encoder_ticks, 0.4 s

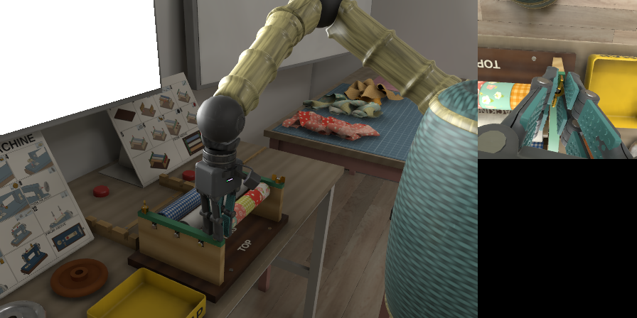R joints 121 1 74 110 -64 -66 -74, 478 254 901, 0 0 -100, 12 99 0, 11. Torso joints 501. Base. Camera 19 851 1394, 52 -75 -41, -81 -58 4
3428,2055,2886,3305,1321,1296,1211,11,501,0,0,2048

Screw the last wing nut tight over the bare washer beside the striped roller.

3511,2024,2818,3306,1402,1380,1716,7,501,0,0,2048
